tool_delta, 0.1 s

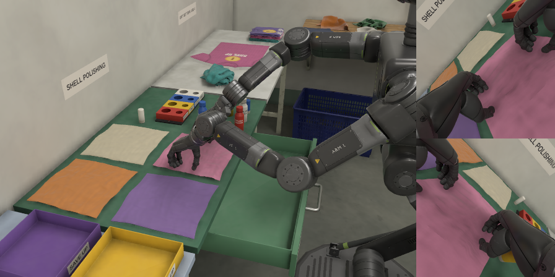R -17 757 1307, -1 100 0, -99 -1 16, 20, tips 16 34 121, 20 67 124, 4 72 124, -13 74 122, -28 76 110. L -81 756 1140, -1 100 0, 84 1 -54, 43, tips 15 -19 124, 21 -77 125, 4 -78 125, -12 -79 122, -28 -81 109. Base. Camera 1553, -1 50 87, 100 1 0

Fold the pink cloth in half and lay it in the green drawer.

R500500500500500500529t499480503i501512502m500507502r500506500l501507500 L500500500500500500507t500505500i500498500m500499500r500499500l500499500 B500500500
